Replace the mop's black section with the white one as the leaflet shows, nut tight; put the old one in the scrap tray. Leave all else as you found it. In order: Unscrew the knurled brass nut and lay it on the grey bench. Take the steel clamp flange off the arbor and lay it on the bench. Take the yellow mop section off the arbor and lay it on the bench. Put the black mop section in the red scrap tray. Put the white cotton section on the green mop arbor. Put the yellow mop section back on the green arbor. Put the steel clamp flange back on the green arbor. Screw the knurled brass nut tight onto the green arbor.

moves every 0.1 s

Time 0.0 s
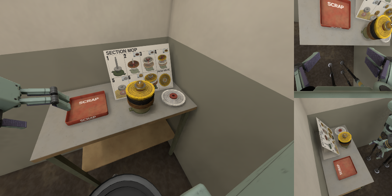C542 R427560303515590540589470533120e405570218

R500500500500500500460
R506500506499503501460e501490500
R515500516498507503460e503473502
R526500527496511504460e506454506
R534500535495514505460e506447517
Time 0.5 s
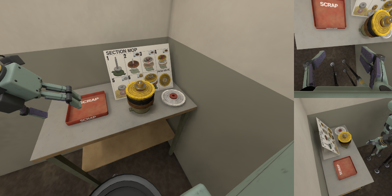C542 R434560311516593534594475524093e406560219

R538501540495516506460e502453536
R539501541495517506462e499464551
R540501541495518506500e498473562
R540500542495518506500e500480568
R540500542495518506500e506481569
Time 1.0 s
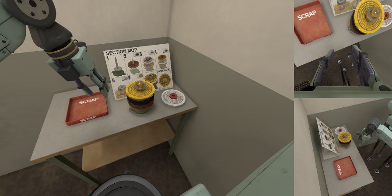C542 R455560332514597520599487496050e407541245

R540501542495518506500
R539501542495517507500
R540501542495517507500e524485567
R539502541495517506500e525499571
R539503541495517506500e530502569
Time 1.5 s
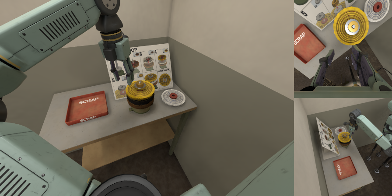C542 R475561353506600506594496466050e417533281

R536504539496516506500
R533504534496515505500
R522506523498510504500
R511508512499505502500
R502507503
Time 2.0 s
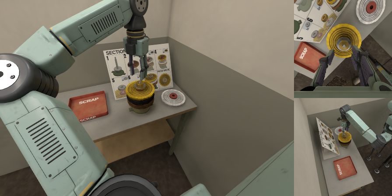C542 R487564366500600499586500449050e431533302

R500504500
R500502500
hold
hold
R503508502500507500500
R506516504500514500500
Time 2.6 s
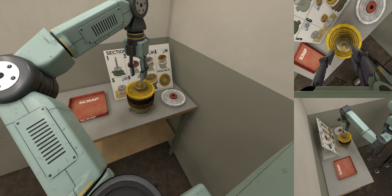C542 R488566366500600500585500447050e431534303

R505521504500515500500
R502520502500512500500
R500518500500507500500
R500515500500506500500
R500509500500517500500
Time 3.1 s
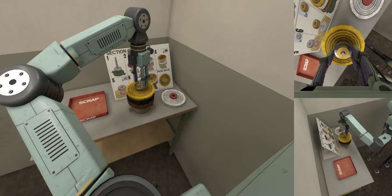C542 R489576367500600500573500431050e429540305

R500503500500532500500
R500500500500540499500
R500500500500541500500
R500500500500541500500e500500500
R501500500500539500500
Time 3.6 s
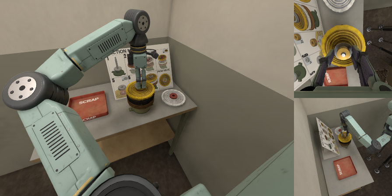C542 R489576367500600500515500401050e428545307

R500499500500526500500
hold
hold
hold
R500500500500500500477
hold
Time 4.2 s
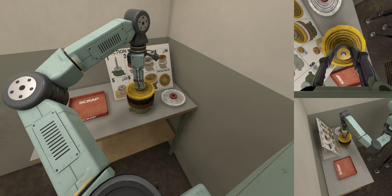C542 R489576367500600500492500400050e428546308

hold
hold
hold
hold
hold
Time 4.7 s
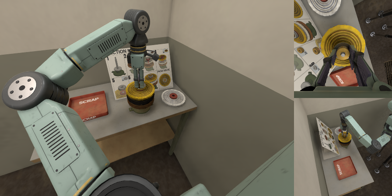C542 R489576367500600500492500400035e428546308

hold
R500500501500496500500
R500500501500477500500
R501500501500457500490
R501500501501445500500
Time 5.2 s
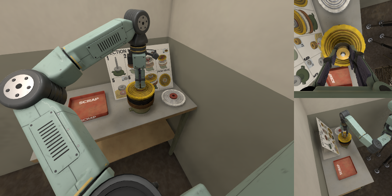C542 R489576367500600499522499402035e428543306

R501500501501442500500
R500500501501443500500
R500500501501443500500e502490495
R500500501500442501500e500500500
R500500501500442501500e500501501
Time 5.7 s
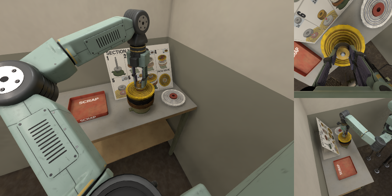C542 R489576367500600499595500468035e429537303

R501500501501442501500e500500500
R501500501501442501500e501497498
R500500501501442501500e501498499
R500500500500442500500e501498499
R500500500500442500500e500502502
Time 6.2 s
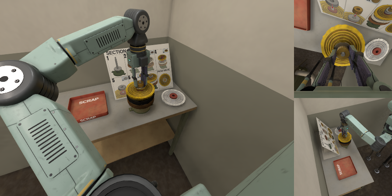C542 R489576367500600500576500565034e429536303

R501500500500442500500e501498500
R501500500500443501500e500500501
R501500500500443500500e502496499
R501500500500443500500
R501500500500446500500e504487494
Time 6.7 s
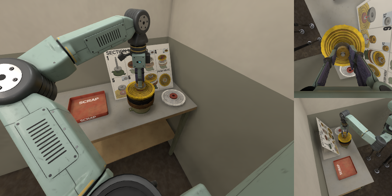C542 R489576367500600500493500600034e430534301

R501500500500466500500
R501500500500486500500
hold
hold
R501500500500503500514
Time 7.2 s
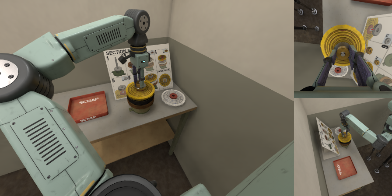C542 R489576367500600500454500589034e430532300

R501500500500509500509
R501500500500527500500e497513507
R500500500500545500500
R499501500500555500500
R499500500500557500500
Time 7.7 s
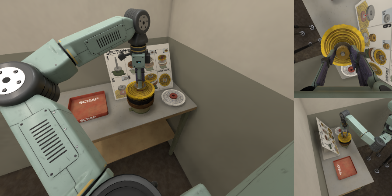C542 R489576367500600500508500600044e429538304

R500500500500558500500e498521512
R500501500500558500500
R500501500500557501500e500507504
R500500500500558501500
R500499500500557500500e501496499
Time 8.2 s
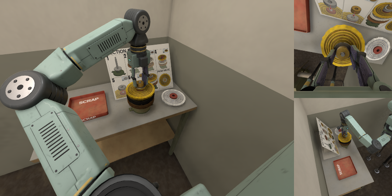C542 R489576367500600500590500544044e428545308

R500501500500558500500
R500500500500557500500e500498499
R501501500500557500500e500500500
R500500500500558500500e500497498
R500500500500558500500e500500500
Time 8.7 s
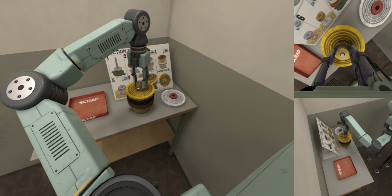C542 R489576367500600500584500445044e428545307

R499500500500557500500e500502501
R500500500500556500500e500500500
R500501500500558500500e500501500
R500500500500558500500e500498499
R500500500500557500500
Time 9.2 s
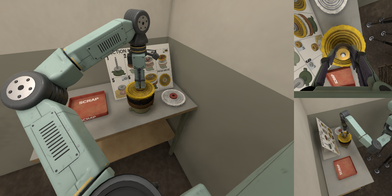C542 R489576367500600500496500400044e428545307

R500500500500557500500e500499500
R500501500500558500500e500500500
R500500500500557500500e500495497
R500500500500557500500
R500500500500557500500e500500500
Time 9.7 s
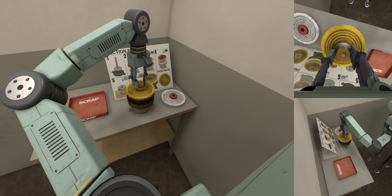C542 R489576367500600500412500453044e428546308

R500500500500557500500e500500500
R500500499500557501500
R500500500500556500500e500502501
R500501501500554500500e500500500
R500499500500535500500
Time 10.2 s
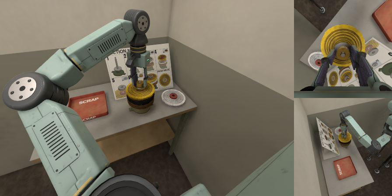C542 R489576367500600500413500549044e428546308

hold
R500500500
hold
R500500500500500500488
R500500500500498500500
R500500500500492500500
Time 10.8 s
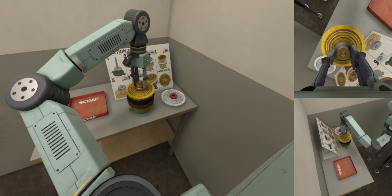C542 R489576367500600500419500559039e428547308

R500500500500473500500
R500500500500454500500
R500500500500445500500
R500500500500443500494
R500500500500443500500e503478488
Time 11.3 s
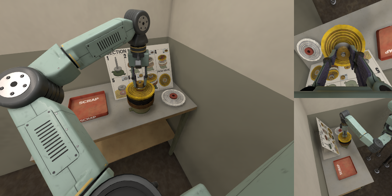C542 R489576367500600500401500488036e429540305

R500500500500442500500e503485492
R500500499500442500500e502493496
R500500499500442500500e499503501
R500500499500443500500
R500500499500442500500e500501501
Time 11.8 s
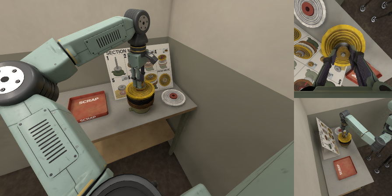C542 R489576367500600500460500408036e429536302

R501500499500443500500e500502501
R501500499500444500500e499504502
R501500499500442500500e500499500
R501500499500443500500e499501500
R501500499500443500500e500499499
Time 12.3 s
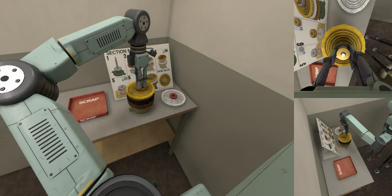C542 R489576367500600500558500419036e429536303

R501500499500443500500e500501500
R501500500501443500500e499503501
R501500500501444500500e499501500
R501500500501442500500e500500500
R501500500500443500500e500498499
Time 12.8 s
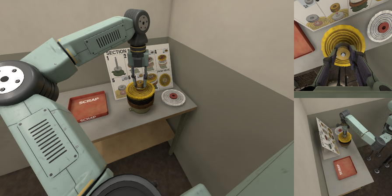C542 R489576367500600500600500508036e429537303

R501500500500443500500e500499500
R501500500500443500500e501498499
R501500500500442500500e500503502
R501500501500443500500e501499500
R501500501500442500500e500501501
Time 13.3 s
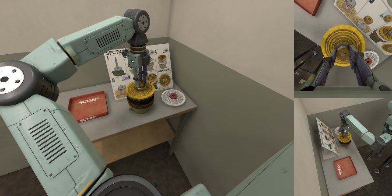C542 R489576367500600500544500590036e429536303

R501500501500443500500e501497498
R501500501500442500500
R500500501500447500500e503488494
R500500500500466500500
R500500500500486500500
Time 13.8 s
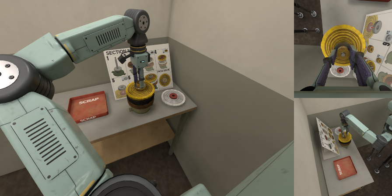C542 R489576367500600500457500590036e430533301

hold
hold
R500500500500503500515
R500500500500509500508
R500500500500527500500e497512507
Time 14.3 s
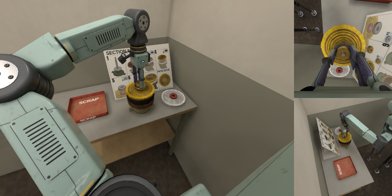C542 R489576367500600500460500592044e430533301

R500500500500545500500
R500501501500554500500
R500501500500556500500
R500500500500558500500e498521512
R500500500500558501500
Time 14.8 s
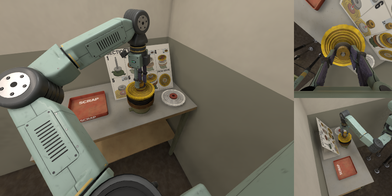C542 R489576367500600500550500587044e428543306

R500500500500556501500e500507504
R501500500500557500500e500503501
R500500500500558500500e500500499
R500501500500557500500e500501500
R500500500500556500500e500498499
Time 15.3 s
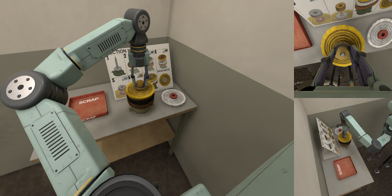C542 R489576367500600500600500503044e428545307

R500500500500558500500e500499500
R500500500500558500500e500498499
R500500500500556500500e500500500
R500500500500557500500e500502501
R500500500500557500500e500500500
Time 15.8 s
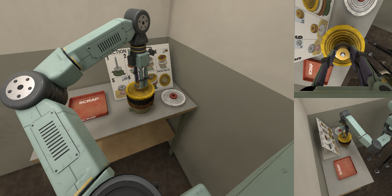C542 R489576367500600500555500416044e428545307

R500500500500558500500e500500500
R500500500500558500500e500497499
R500500500500558500500
R500500500500558500500e500500500
R500500500500558500500e500501500
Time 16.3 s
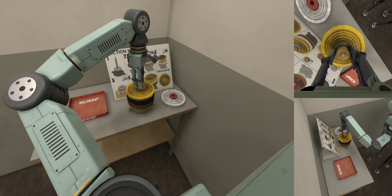C542 R489576367500600500455500411044e428546307

R500499500500557500500e501495498
R500500500500557500500
R500500500500557500500e500500500
R500501500500556500500e500499500
R500500500500558501500
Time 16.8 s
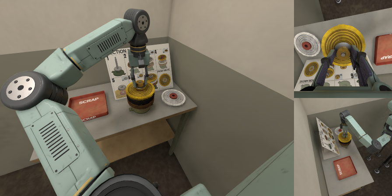C542 R489576367500600500402500482044e428545307

R500500499500557500500e500505503
R500500500500554500500e500501500
R500500500500533500500
R500500500500513500500
hold
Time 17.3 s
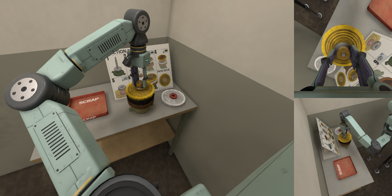C542 R489576367500600500420500560044e428547308

R500500500
R500500500500499500488
R500500500500497500500
R500500500500492500500
R500500500500474500500
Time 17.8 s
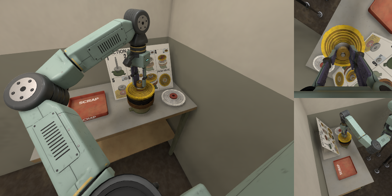C542 R489576367500600500415500553036e428546308

R501500500500455500500
R501500501500444500500
R501500501500442500494e503478489
R500500501500443500500
R500500501500442500500e502490495
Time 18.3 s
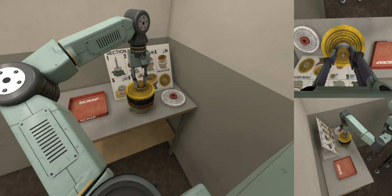C542 R489576367500600500410500457036e429538303

R500500501500442500500
R500500501500443500500e501500501
R500500501500442501500e501498499
R499500501500443500500e500502501
R499500500500442500500e500500500
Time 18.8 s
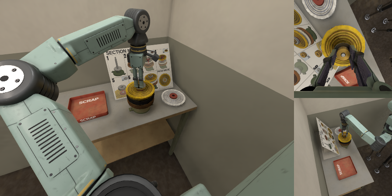C542 R489576367500600500489500401035e429536303

R499500500500442500500e499502501
R499500500500442500500e500498499
R500500500500442500500e500500500
R500500499500442500500e501497498
R500500499500443500500e500499500
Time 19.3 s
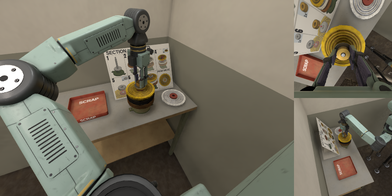C542 R489576367500600500580500440035e429536302

R500500499500443500500e499502501
R500500499500443500500e500501501
R500500499500442500500e500500500
R500500499500443500500e500498499
R501500499500443500500e499503501
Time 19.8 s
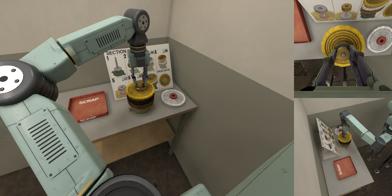C542 R489576367500600500592500538035e429536302

R501500499500443500500e501499499
R501500499500443500500e500501500
R501500499500443500500e500500500
R501500499500443500500e500502502
R501500500500443500500
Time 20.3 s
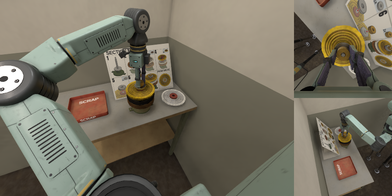C542 R489576367500600500514500599035e429536303

R501500500500443500500e504486493
R501500500500447500500e501494497
R501500500500466500500e499503502
R501500500500486500500
hold
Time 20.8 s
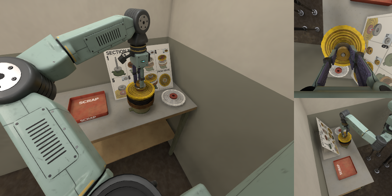C542 R489576367500600500455500589035e430534302

hold
R501500501500503500514
R501500501500509500508
R501500500500527500500
R500500500500545500500
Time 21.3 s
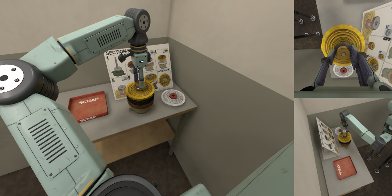C542 R489576367500600500479500598044e430536303

R500500500500555500500e496521511
R500500500500558500500
R500500500500558500500
R500500500500557500500e499511505
R500500500500557500500e500504502
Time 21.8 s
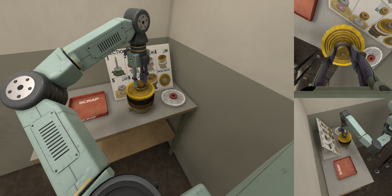C542 R489576367500600500565500576044e428545307

R500501500500558500500e500499499
R500500500500557500500e500500500
R500500500500558500500e501498500
R500500500500557500500e501498500
R500500500500558500500e500502501
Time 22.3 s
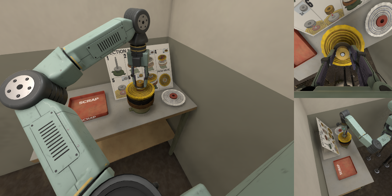C542 R489576367500600500596500473044e428544307

R500500500500558500500e500500500
R500500500500559500500e500501501
R500500500500558500500e500498499
R500500500500557500500
R500500500500557500500e500499499
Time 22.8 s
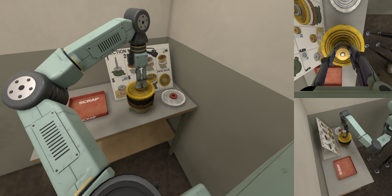C542 R489576367500600500525500403044e428545308

R500500500500558500500e500500500
R500500500500558500500e500495497
R500500500500558500500
R500500500500557500500e500501500
R500500500500557500500e500500500
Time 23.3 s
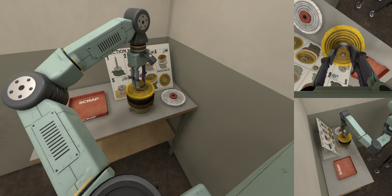C542 R489575367500600500429500429044e428545307

R500500500500556500500e500497498
R500500500500556500500e500499500
R500500500500558500500e500498499
R500500500500558500500e500500500
R500500500500558500500
